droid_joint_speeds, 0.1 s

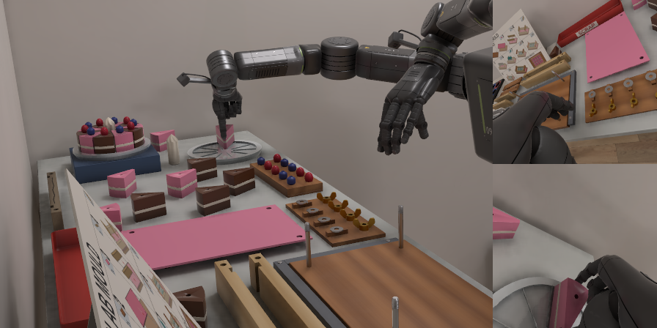R joints 110 42 -105 47 59 -100 101, 607 -548 920, -2 -10 -99, -18 -98 10, 43, tips 14 7 125, 15 85 126, 6 45 63, -10 43 56, -22 42 51. L joints 144 28 -98 131 100 -99 127, 356 99 1014, 0 0 -100, -87 -50 0, 96, tips 15 12 123, 21 -106 124, 4 -106 125, -13 -107 122, -28 -104 102. Torso joints 186. Base. Camera 832 1245 1337, -15 -95 -28, -98 17 -7

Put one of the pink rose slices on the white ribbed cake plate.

[-0.03, 0.03, 0.12, -0.15, 0.15, 0.07, -0.16, 0.71, 0.000, 0.000, 0.000, 0.000, 0.000, 0.000, 0.000, 0.000, 0.000, 0.000, 0.000, 0.000, 0.000, 0.000, 0.000, 0.00, 0.00, 0.00, 0.00, 0.00, 0.00, 0.00, 0.00, 0.000, 0.000, 0.000, 0.000, 0.000, 0.000, 0.000, 0.000, 0.000, 0.000, 0.000, 0.000, 0.000, 0.000, 0.000, 0.000, 0.000, 0.000, 0.00]
